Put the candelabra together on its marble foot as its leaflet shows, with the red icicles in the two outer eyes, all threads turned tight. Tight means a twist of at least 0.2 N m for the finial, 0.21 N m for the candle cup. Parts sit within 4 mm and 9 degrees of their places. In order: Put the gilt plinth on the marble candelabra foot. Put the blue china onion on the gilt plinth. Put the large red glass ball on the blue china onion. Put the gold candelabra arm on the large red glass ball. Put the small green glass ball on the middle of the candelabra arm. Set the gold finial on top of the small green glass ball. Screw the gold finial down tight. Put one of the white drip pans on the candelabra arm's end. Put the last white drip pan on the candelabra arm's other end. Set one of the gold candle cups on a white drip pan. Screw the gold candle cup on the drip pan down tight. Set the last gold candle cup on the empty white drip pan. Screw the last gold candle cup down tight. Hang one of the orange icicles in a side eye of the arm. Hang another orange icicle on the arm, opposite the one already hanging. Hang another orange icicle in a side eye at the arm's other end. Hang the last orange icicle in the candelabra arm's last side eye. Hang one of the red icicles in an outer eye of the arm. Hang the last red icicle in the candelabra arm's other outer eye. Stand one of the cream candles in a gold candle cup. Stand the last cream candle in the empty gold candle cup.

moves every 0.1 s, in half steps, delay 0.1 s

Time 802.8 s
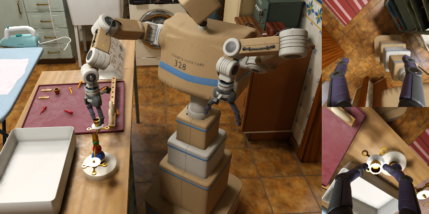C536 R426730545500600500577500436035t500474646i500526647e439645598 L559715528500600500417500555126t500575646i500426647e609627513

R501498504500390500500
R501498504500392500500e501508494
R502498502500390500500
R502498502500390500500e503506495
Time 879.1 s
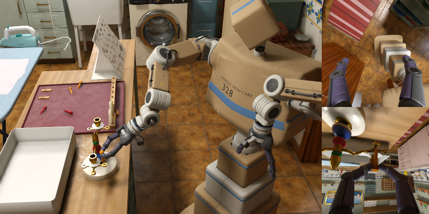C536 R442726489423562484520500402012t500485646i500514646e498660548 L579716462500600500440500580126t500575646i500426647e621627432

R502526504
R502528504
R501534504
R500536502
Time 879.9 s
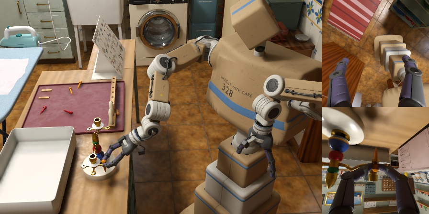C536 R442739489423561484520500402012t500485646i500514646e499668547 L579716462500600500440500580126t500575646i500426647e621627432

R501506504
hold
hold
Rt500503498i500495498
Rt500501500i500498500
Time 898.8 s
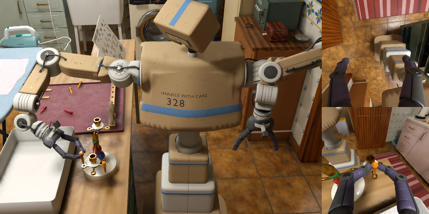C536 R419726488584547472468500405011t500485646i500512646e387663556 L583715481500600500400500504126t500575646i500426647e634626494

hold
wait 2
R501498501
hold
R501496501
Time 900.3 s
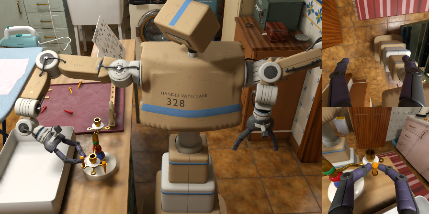C536 R418734488584547472468500405012t500484646i500513646e386666554 L583715481500600500400500504126t500575646i500426647e634626494

R503526503
R503520503
R503514503
R503510503
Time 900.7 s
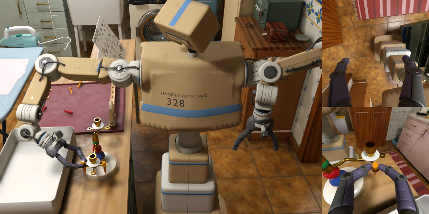C536 R419739488584547472468500405012t500484646i500513646e386667552 L583715481500600500400500504126t500575646i500426647e634626494

hold
hold
hold
Rt500503499i500496499
Rt500501500i500499500
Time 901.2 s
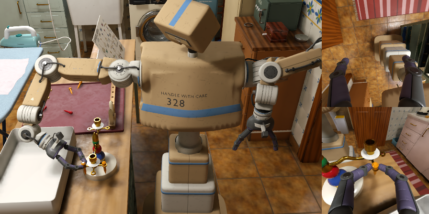C536 R419740488584547472468500405012t500485646i500514646e386668551 L583715481500600500400500504126t500575646i500426647e634626494

Rt500498500i500502500
Rt500496500i500504500
Rt500493500i500506500
Rt500495500i500506500
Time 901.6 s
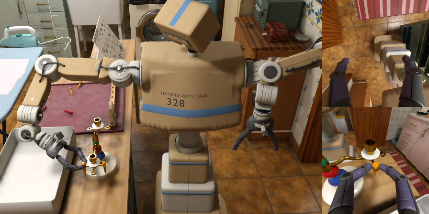C536 R419740488584547472468500405018t500482646i500517647e386668551 L583715481500600500400500504126t500575646i500426647e634626494

Ri500504500
hold
R499492501
R493482504
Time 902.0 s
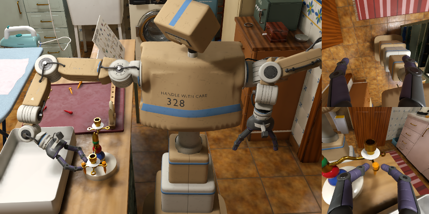C536 R419740488584547472468500405027t500478646i500521647e386668551 L583715481500600500400500504126t500575646i500426647e634626494

R485470508
R480458509
R480458509
R485466508
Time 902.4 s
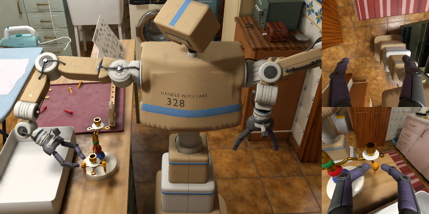C536 R415735489584547472468500405027t500478646i500521647e386666553 L583715481500600500400500504126t500575646i500426647e634626494

R493478504
hold
hold
hold
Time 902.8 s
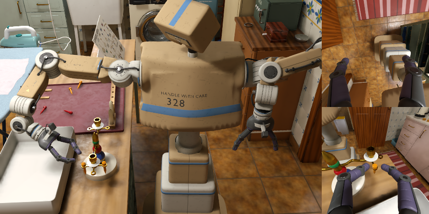C536 R413730490584547472468500405027t500478646i500521647e386664553 L583715481500600500400500504126t500575646i500426647e634626494

hold
hold
R502498504
hold
R503498503
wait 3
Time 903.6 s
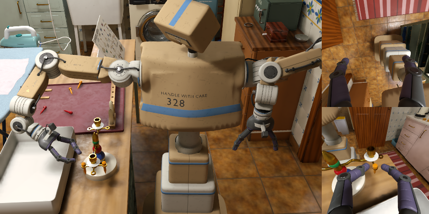C536 R413730490584547472468500405027t500478646i500521647e386664553 L583715481500600500400500504126t500575646i500426647e634626494

B494500496
B482501486
B467503475
B454504466
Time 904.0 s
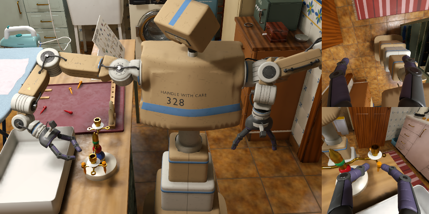C536 R412731497583547470466500406027t500478646i500521647e387664559 L582716483500600500400500506126t500575646i500426647e633626496

B446505459
B440506454
B438506452
B438506453
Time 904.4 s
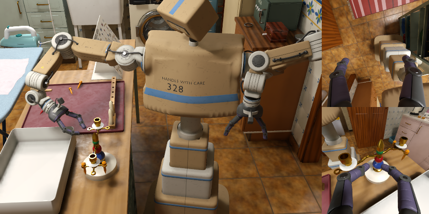C536 R410730535579547460455500411027t500478646i500521647e392664596 L577715501500600500402500518126t500575646i500426647e630626505

B444506457
B453505464
B466503474
B479501484
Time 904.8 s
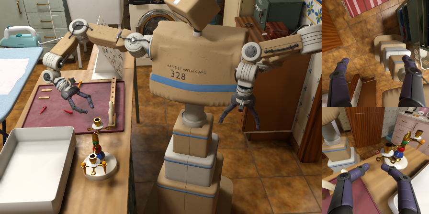C536 R413730570573547451445500417027t500478646i500521647e402664635 L575715518500600500404500529126t500575646i500426647e628626516

B489499492
B488496491
B477491481
B464486470
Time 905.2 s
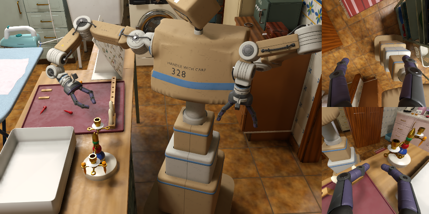C536 R413731579572547449442500419027t500478646i500521647e406664647 L573716521500600501406500533126t500575646i500426647e626626520

B453482463
B445479456
B441478453
B441478453
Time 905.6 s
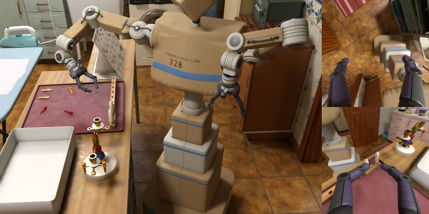C536 R411730623565547440432500427027t500478646i500521647e413664691 L562715544500600500411500545126t500575646i500426647e614626535

B445480456
B453482462
B463485470
B476490481
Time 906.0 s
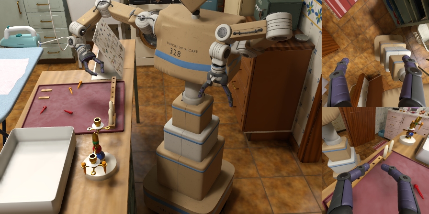C536 R414730655558547433425500434027t500478646i500521647e421664719 L557715562500600500416500553126t500575646i500426647e608626546

hold
hold
hold
hold
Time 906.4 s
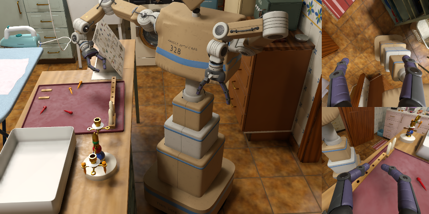C536 R415730661557547432423500436027t500478646i500521647e425664730 L555716565500600500417500555126t500575646i500426647e605626550

hold
hold
hold
hold
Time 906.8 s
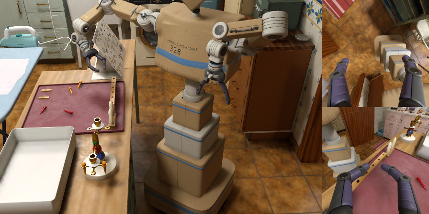C536 R415730662557547432423500436027t500478646i500521647e425664730 L555715565500600500417500555126t500575646i500426647e605626550

R489502485505504503500
R471508471511510508500
R449520463519516514500
R424532464528522522500
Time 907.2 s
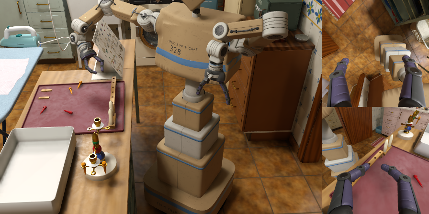C536 R410732658552552432421500439027t500478646i500521647e424665728 L555715565500600500417500555126t500575646i500426647e605626550

R409542485535524526500
R402548510541526527500
R401550534544524526500
R408550550546520522500
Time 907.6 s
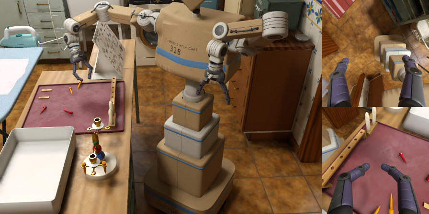C536 R387744657528578444410500455027t500478646i500521647e417673718 L555715565500600500417500555126t500575646i500426647e605626550

R419546556547516520500e472528431
R430538553545512518500e476500432
R431530555547506520500e477486426
R435522556548500522500e479486424
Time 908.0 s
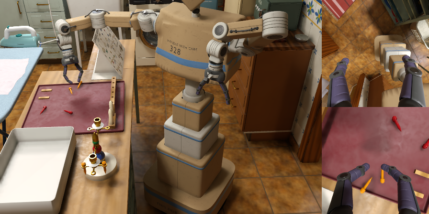C536 R373753668515593465407501463027t500478646i500521647e413677708 L555716565500600500417500555126t500575646i500426647e605626550

R449518547541498519500e483492433
R467522530528498514500e491502453
R485518515515498507500e496502471
R496506507507498504500e499502485
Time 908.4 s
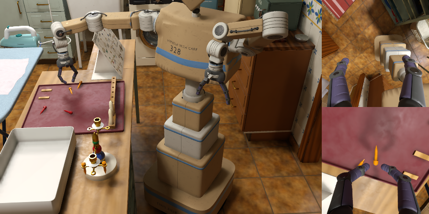C536 R363759676505599489407501462027t500478646i500521647e410675694 L555715565500600500417500555126t500575646i500426647e605626550

hold
hold
hold
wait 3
R506496501
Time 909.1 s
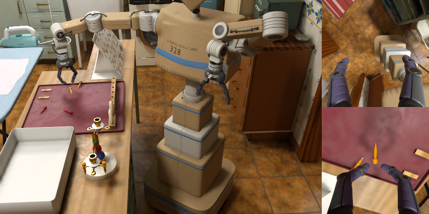C536 R362759676504599490408500462027t500478646i500521647e410675694 L555715565500600500417500555126t500575646i500426647e605626550

hold
hold
R504500503
R504516501
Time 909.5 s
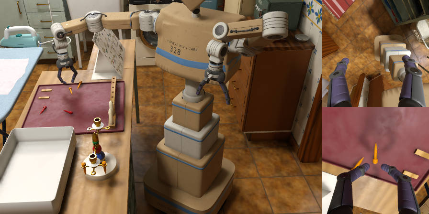C536 R363759677504599490408500462027t500478646i500521647e410675695 L555715565500600500417500555126t500575646i500426647e605626550

R506532501
R506540499
R504538499e504516491
R504530499
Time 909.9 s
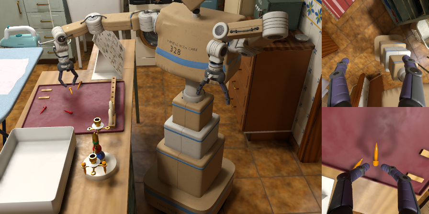C536 R363765677504599491408501462027t500478646i500521647e410678693 L555715565500600500417500555126t500575646i500426647e605626550

R504520499
hold
hold
R504498501
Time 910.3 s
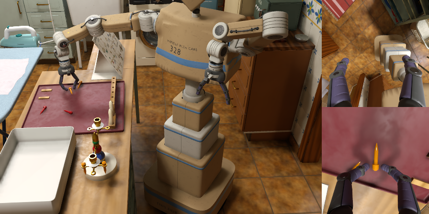C536 R363770676504599490408500462027t500478646i500521646e410680692 L555715565500600500417500555126t500575646i500426647e605626550

Rt500505500i500496500
hold
Rt500505500i500495500
Rt500505500i500495500
Rt500505500i500496500
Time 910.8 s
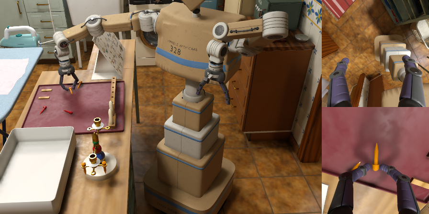C536 R363770676504599491408500462020t500482646i500518646e410680692 L555715565500600500417500555126t500575646i500426647e605626550

Rt500505500i500495500
Rt500501500i500499500
Rt500505498i500493497
Rt500509496i500487495
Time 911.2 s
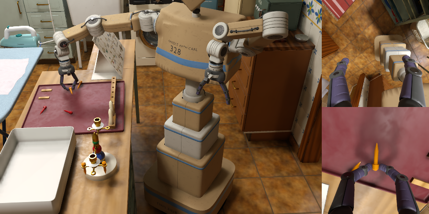C536 R363770676504599491408500462014t500484647i500516647e410680692 L555715565500600500417500555126t500575646i500426647e605626550

Rt500512495i500484493
hold
hold
R502478500
